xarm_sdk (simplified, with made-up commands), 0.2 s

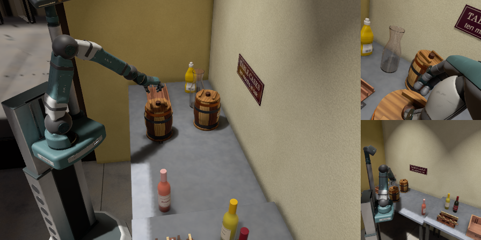R 172 540 314, -24 31 -92, 62 78 10, 35, tips 16 21 124, 24 71 125, 6 71 125. Base. Camera 1109 -609 1169, -44 68 -58, 83 55 1
arm.set_servo_cartesian([171.8, 540.4, 314.1, 174.0, -21.9, 143.4])
arm.set_gripper_position(308)
arm.move_thumb(15.6, 21.5, 123.9)
arm.move_index(23.6, 71.4, 125.0)
arm.move_middle(6.3, 71.1, 124.7)
base.move(0.0, 0.0, 0.0)

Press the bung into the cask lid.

finish()
